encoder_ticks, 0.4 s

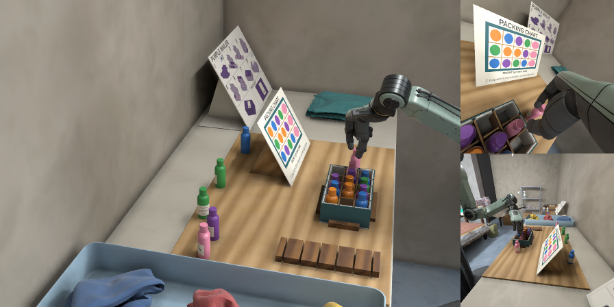R joints 30 0 116 -37 -97 57, 395 -316 138, 0 -5 -100, -14 -99 5, 16, tips 19 32 149, 21 81 151, 8 52 88, -13 49 79. Torso joints 718. Base. Camera 1314 937 908, -35 -82 -46, -92 39 0
2390,2049,3366,1631,946,2700,16,19,32,149,21,81,151,8,52,88,-13,49,79,718,0,0,2048

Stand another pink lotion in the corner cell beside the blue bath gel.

2489,2045,3364,1653,987,2658,15,19,32,149,20,81,150,7,52,89,-13,48,79,718,0,0,2048
